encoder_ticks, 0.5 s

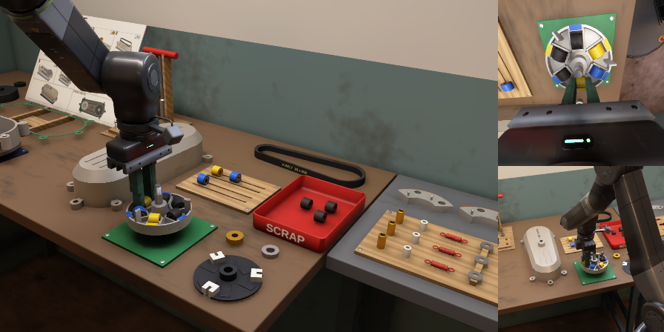R joints 11 41 93 0 46 -69, 509 -154 65, 0 0 -100, -85 52 0, 17. Torso joints 489. Camera -243 -365 497, 90 3 -43, 4 -100 2
2173,2516,3105,2045,2572,1261,17,489

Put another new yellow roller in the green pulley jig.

2172,2516,3104,2045,2573,1262,32,489
